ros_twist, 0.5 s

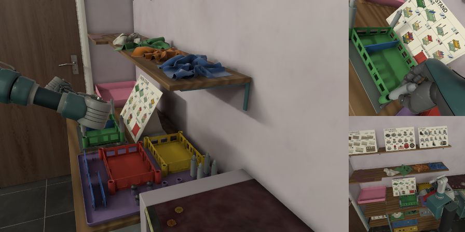R 431 17 157, 2 1 -100, 99 16 2, 15, tips 14 31 124, 22 62 126, 4 60 125, -13 55 121, -28 57 109. Base. Camera -66 -1144 679, 64 67 -38, 73 -69 1

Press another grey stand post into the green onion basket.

twist: {linear: {x: -0.001, y: 0.000, z: -0.050}, angular: {x: 0.00, y: 0.00, z: 0.00}}
gripper: {position: 0.000}
thumb: {thumb_x: 0.000, thumb_y: 0.000, thumb_z: 0.000}
index: {index_x: 0.000, index_y: 0.000, index_z: 0.000}
middle: {middle_x: 0.000, middle_y: 0.000, middle_z: 0.000}
ring: {ring_x: 0.000, ring_y: 0.000, ring_z: 0.000}
little: {little_x: 0.000, little_y: 0.000, little_z: 0.000}
cmd_vel: {linear: {x: 0.000, y: 0.000}, angular: {z: 0.000}}
